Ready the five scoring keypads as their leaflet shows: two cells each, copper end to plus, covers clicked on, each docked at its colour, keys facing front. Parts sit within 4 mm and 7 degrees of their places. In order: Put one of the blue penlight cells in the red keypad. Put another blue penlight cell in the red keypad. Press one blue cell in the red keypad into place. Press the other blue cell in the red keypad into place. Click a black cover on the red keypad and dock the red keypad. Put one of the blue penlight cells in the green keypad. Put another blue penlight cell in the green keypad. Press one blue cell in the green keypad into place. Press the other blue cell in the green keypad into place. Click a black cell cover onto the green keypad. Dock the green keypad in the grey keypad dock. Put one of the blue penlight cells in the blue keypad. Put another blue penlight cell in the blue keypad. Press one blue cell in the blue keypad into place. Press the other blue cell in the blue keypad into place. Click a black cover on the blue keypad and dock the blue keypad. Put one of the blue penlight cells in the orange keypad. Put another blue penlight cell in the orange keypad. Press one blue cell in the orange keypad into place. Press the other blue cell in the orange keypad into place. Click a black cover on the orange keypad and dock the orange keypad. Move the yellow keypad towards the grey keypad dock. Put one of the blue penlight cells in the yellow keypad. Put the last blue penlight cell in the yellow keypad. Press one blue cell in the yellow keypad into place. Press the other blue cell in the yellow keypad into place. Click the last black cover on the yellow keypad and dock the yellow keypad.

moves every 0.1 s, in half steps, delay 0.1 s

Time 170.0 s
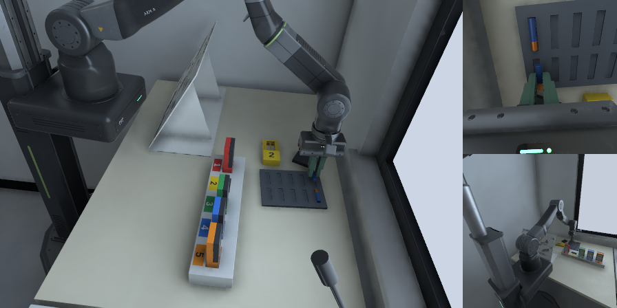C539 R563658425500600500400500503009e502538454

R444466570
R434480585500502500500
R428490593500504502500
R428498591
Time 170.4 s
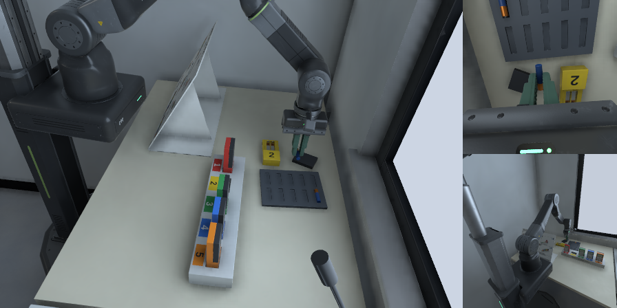C539 R551652440500600500400500505009e496524462

R434504585502502500500
R444514570502504500500
R457522552
R475526531
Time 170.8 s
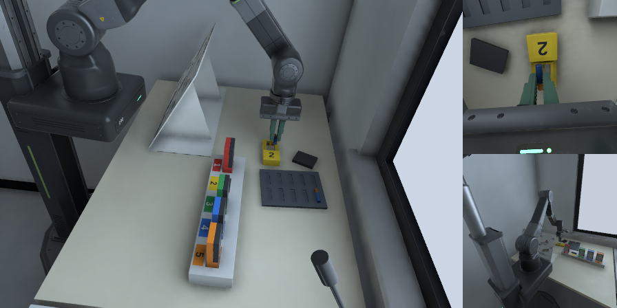C539 R538654457500600500400500507009e492517473

R487522513
R494514505
hold
hold
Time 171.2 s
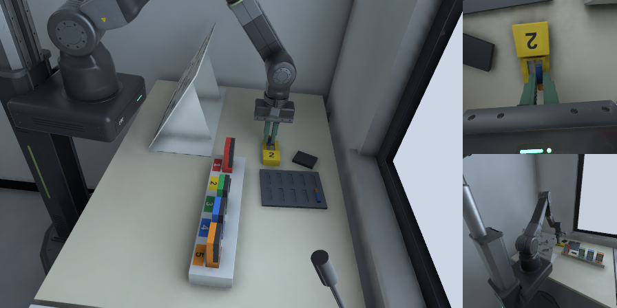C539 R536658460500600500400500507009e493519475

hold
R498508498
R498516498
R498516498
R500510500
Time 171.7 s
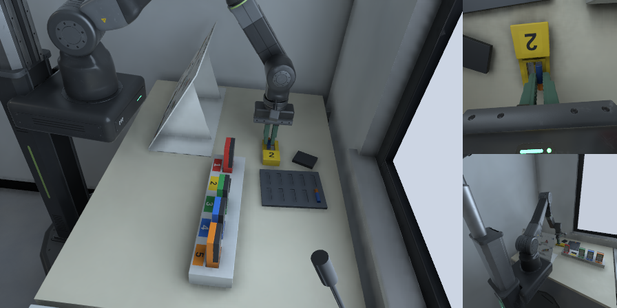C539 R536661460500600500400500507009e494520475

R498506500
R498504500
hold
hold
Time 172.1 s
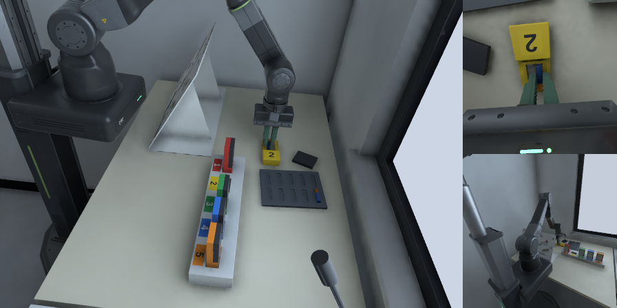C539 R536662460500600500400500507009e495522475

hold
R498498500500500500511
hold
hold
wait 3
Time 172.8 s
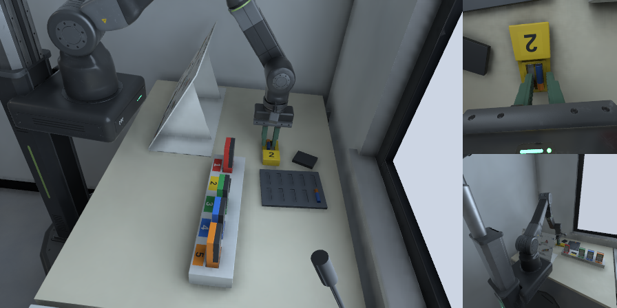C539 R536662460500600500400500507020e495522475

R500492498
R500482498
R503470492
R508462479
R522466456
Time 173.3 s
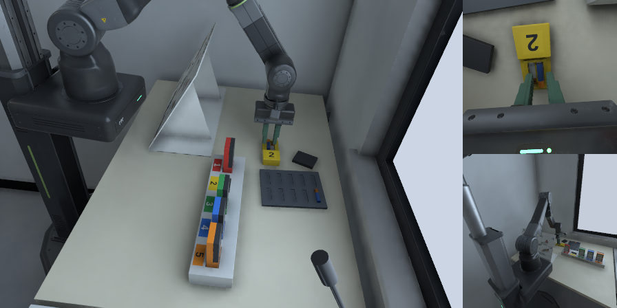C539 R536659459500600500400500507020e493520475

R536480430
R546492411500498500500
R551496403
R555498398
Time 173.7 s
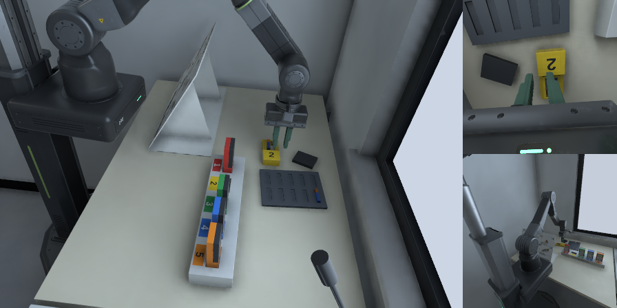C539 R544654446500600500400500507020e493520466

R554500396500498500500
R553500401498496500500
R549500407498496498500
R543508420
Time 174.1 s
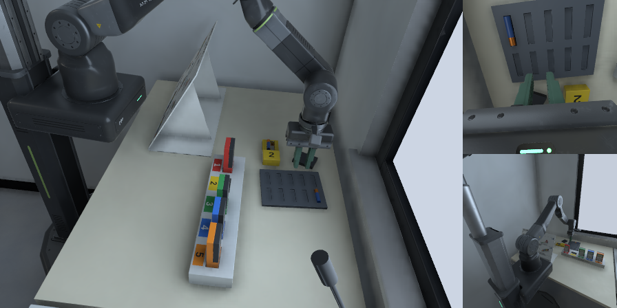C539 R556654424499600500400499505020e497530454

R532518435
R522524458500498500500
R512524479
R503518492
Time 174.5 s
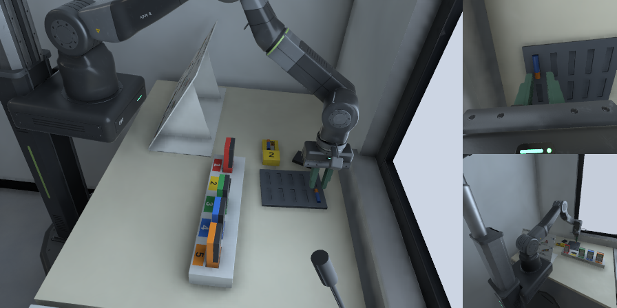C539 R563658410499600500400499503020e501540445

hold
hold
R500498502
hold
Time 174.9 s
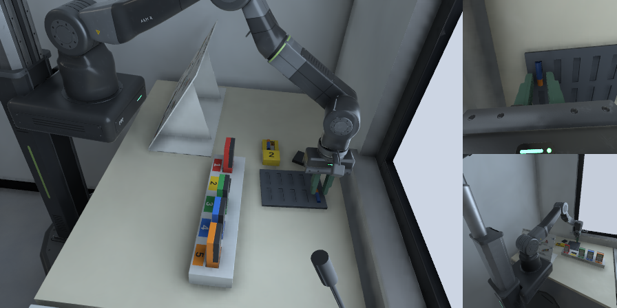C539 R564660409499600500400499503020e502543445

R498504502
R498512502
R498516502
R500516500
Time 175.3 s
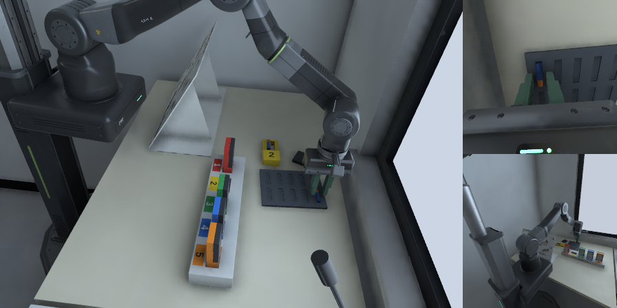C539 R564662409499600500400499503020e502544445

R498512500
hold
hold
hold
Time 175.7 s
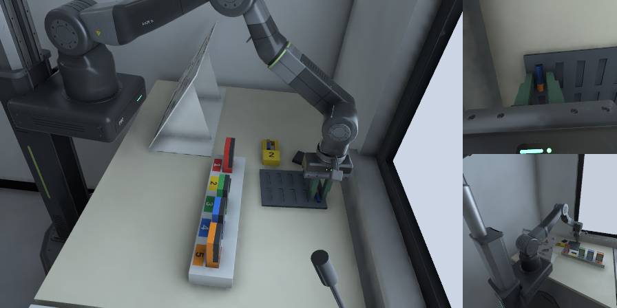C539 R564665409500600500400499503020e503546444

R500498500500500498480
hold
hold
R498498502
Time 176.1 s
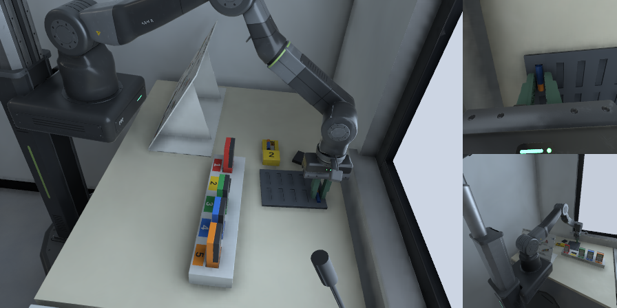C539 R564664409500600500400500503010e503546444

hold
hold
R498492500
R498480500
R495466507
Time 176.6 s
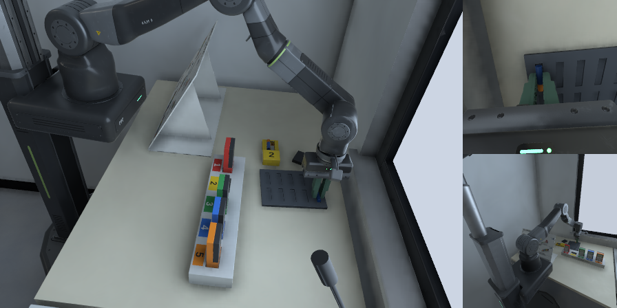C539 R564663409500600500400500503009e502545444

R490454517
R481452538
R468460563500502502500
R458474586
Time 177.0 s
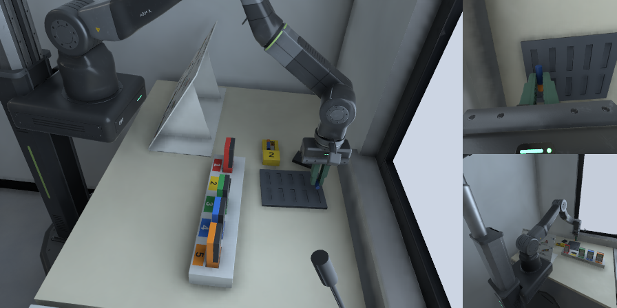C539 R561655414500600500400500503009e500537447

R451486599500502500500
R448494605500504500500
R448496605
R450498603
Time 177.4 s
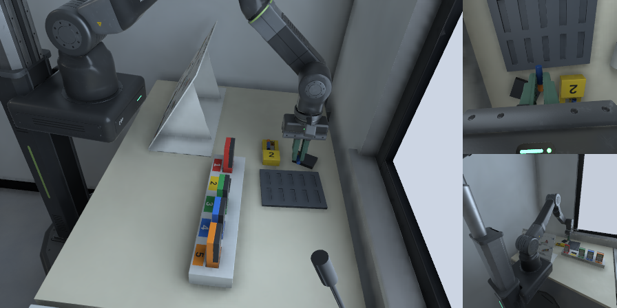C539 R551652435500600500400500505009e496525459

R451502597500502500500
R458510584
R466518566
R476524544502502502500
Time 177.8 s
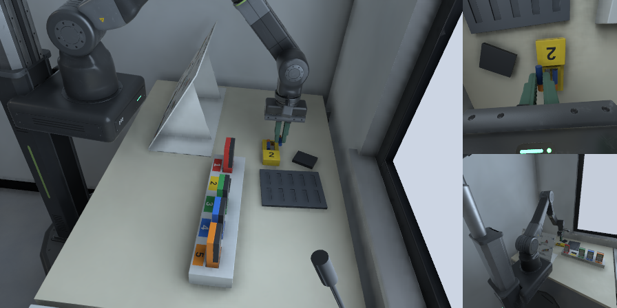C539 R542654455500600499400500506009e492518471

R486526523
R495518509
R498508502
R498500500
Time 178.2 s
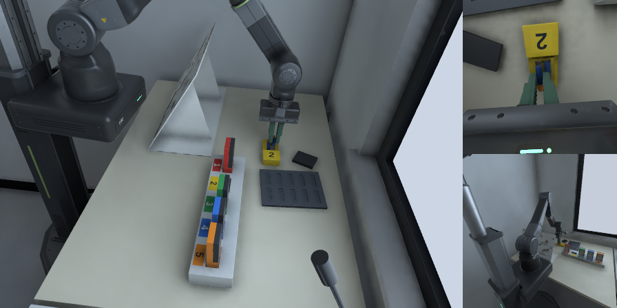C539 R540658459500600500400500507009e494520475

hold
hold
R498504500
R498510500
R498516500
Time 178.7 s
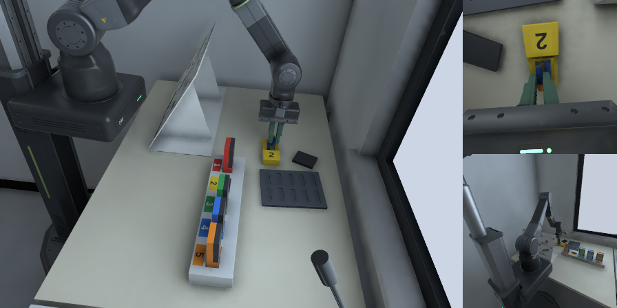C539 R539659459500600500400500507009e494521475

R498516500
R498512500
R498508500500500498500
hold
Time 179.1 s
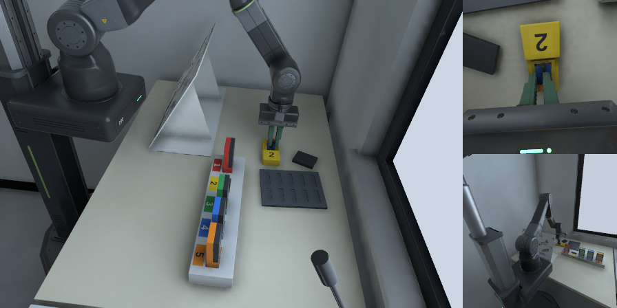C539 R539662459499600500400499507009e496523475

hold
R498500500
R498496500
hold
hold
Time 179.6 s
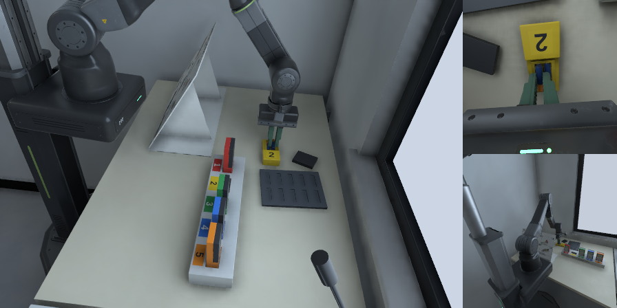C539 R539662459500600500400500507009e496523475

hold
R500496500500500500511
hold
R498498500
hold
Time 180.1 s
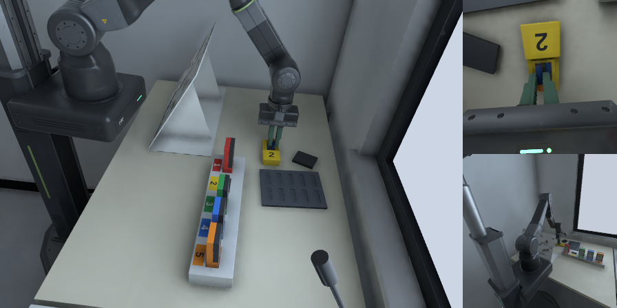C539 R539662460500600500400500507009e495523475

hold
hold
R498494498
R496486500
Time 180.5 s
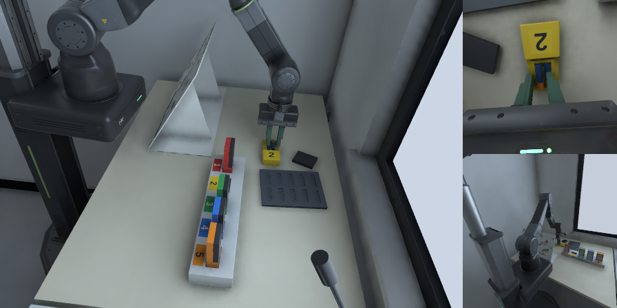C539 R539662460500600500400500507020e495523475

R490486501
R478492502
R476502500
R486510501
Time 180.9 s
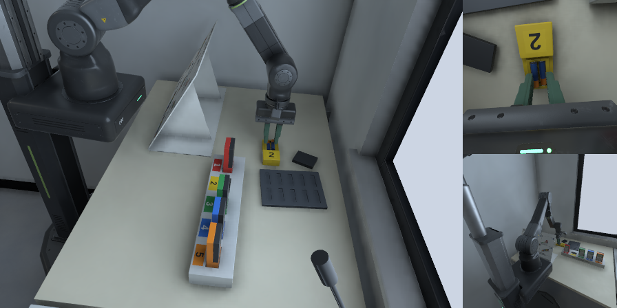C539 R537660460500600500400500507020e494520475

R496514500
R498514500
R498512500
hold
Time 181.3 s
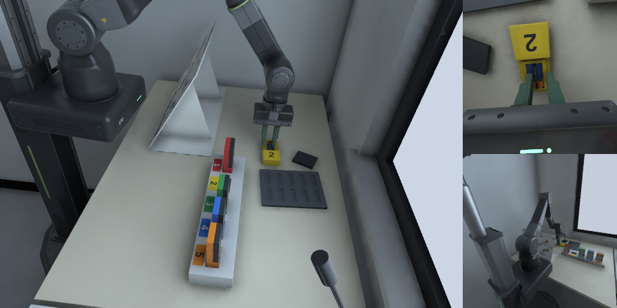C539 R536662460500600500400500507020e494521475

hold
R498488500500500500540
R498472498500498500540
R502464498498490496540
R510468495495480492540
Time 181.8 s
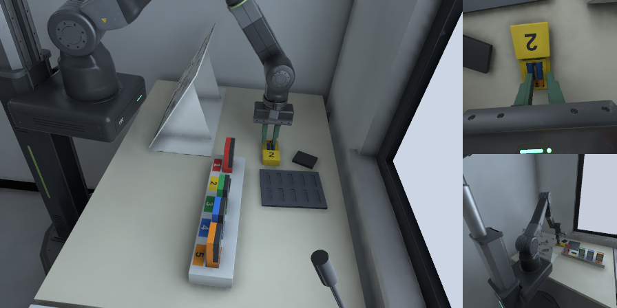C539 R536660460500600500400500507020e493520475

R527476489491468489531
R541486484489458487500
R550496479484450483500
R554504475480444482500
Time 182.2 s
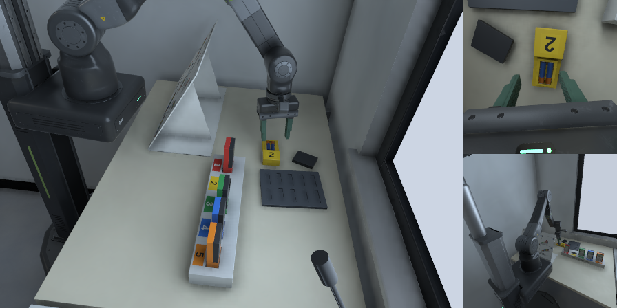C539 R541655458508600495402507484061e491517476

R554510473476442484500
R551512471474444484500
R544512474475450486500
R536510478477458488500
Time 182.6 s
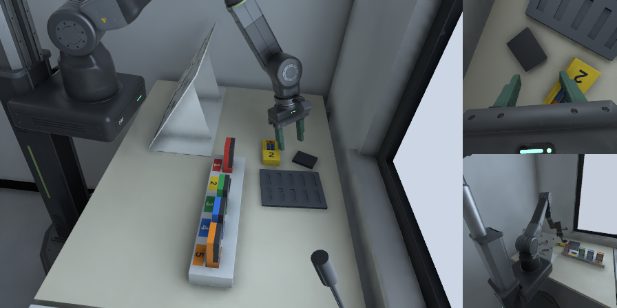C539 R553656452524596486418512445061e494521475

R532508481479462490500
R528508481481466492500
R525508484481468494500
R519506488485474495500
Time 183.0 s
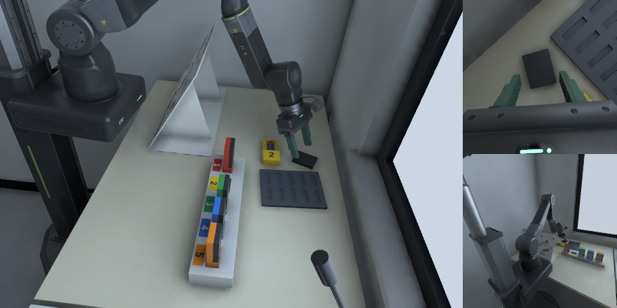C539 R560659448535591479438506422061e497525469

R513504493489482495500
R506500495494490497500
hold
R500498500
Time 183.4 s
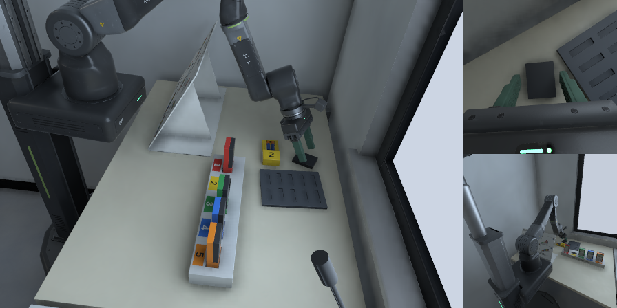C539 R564660446540588477450500413061e498528463

hold
R498500500
R498508500
R498518500
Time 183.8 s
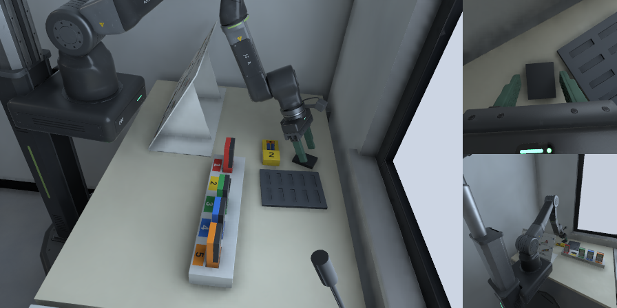C539 R564660446541588477450500413061e498528463

R498522500
R498520500
R498512500
hold
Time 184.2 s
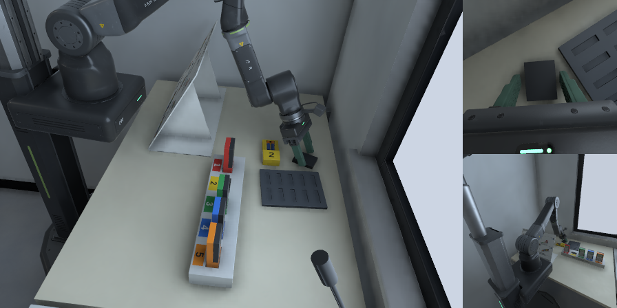C539 R564664446541588477450500413061e500531462

hold
R498498500500500500460
R498498500500500500460
R500498500500500500460
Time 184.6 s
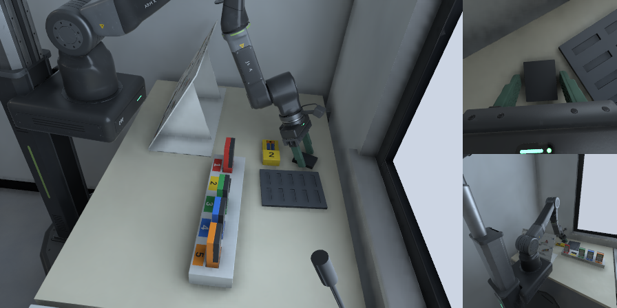C539 R564665446541588477450500413061e500532462

hold
R498500500500500500460
R496500500500500500490
R496498500500500500490
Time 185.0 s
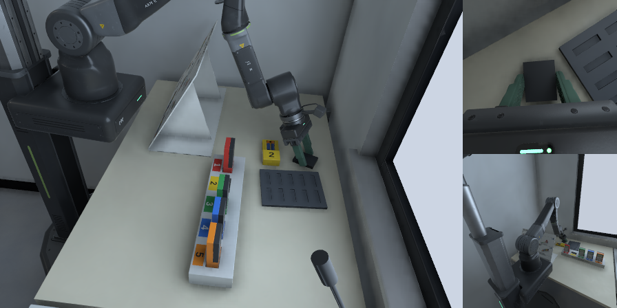C539 R564665446540588477450500413049e500532462

R498488498500500500490
R498478500500502500500
R488474505502510500500
R477478510502518502500
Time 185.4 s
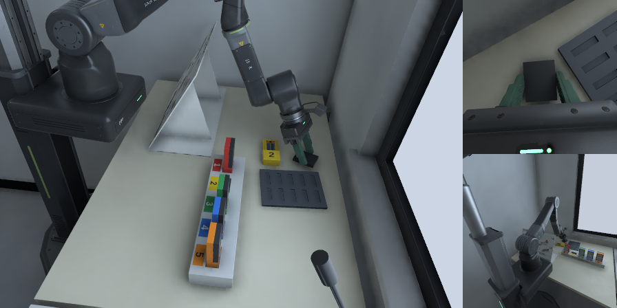C539 R564663446540589477450500414049e499530463

R465478515502530504500
R458474518504540504500
R450470523505550506500
R446470523503558506500
